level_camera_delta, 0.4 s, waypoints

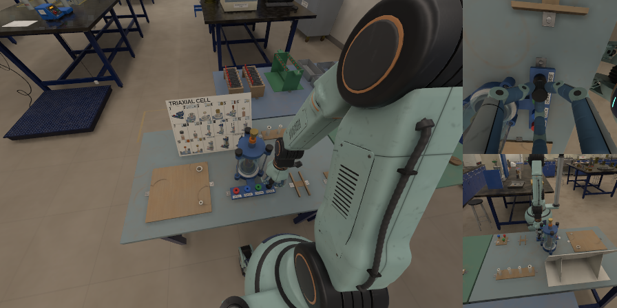R 186 652 301, 0 100 0, -29 0 -96, 20, tips 0 -18 146, 15 8 146, -17 9 146. Base. Camera 718, 0 82 57, 100 0 0

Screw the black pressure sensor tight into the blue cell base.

R500508500500500500485t500509495i487493493m515492492 B500500500
